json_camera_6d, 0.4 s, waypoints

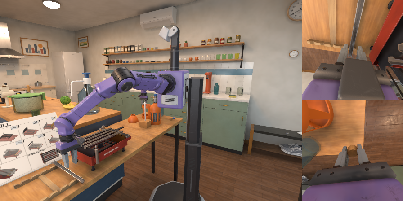R -85 61 1883, 1 98 19, -89 -8 45, 30. L -397 308 764, 1 98 20, 56 -17 81, 30. Base. Camera 540, -1 -98 -20
{"right": {"position": [-0.085, 0.061, 1.883], "rotation": [-0.458, 0.177, -0.871, -0.889, -0.082, 0.451], "gripper": 0.030}, "left": {"position": [-0.397, 0.308, 0.764], "rotation": [-0.829, -0.104, 0.550, 0.560, -0.167, 0.812], "gripper": 0.030}, "base": [0.000, 0.000, 0.000]}

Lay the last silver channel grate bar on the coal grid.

{"right": {"position": [-0.086, 0.061, 1.884], "rotation": [-0.459, 0.177, -0.871, -0.889, -0.081, 0.452], "gripper": 0.020}, "left": {"position": [-0.442, 0.346, 0.804], "rotation": [-0.828, -0.105, 0.550, 0.560, -0.167, 0.811], "gripper": 0.030}, "base": [0.000, 0.000, 0.000]}
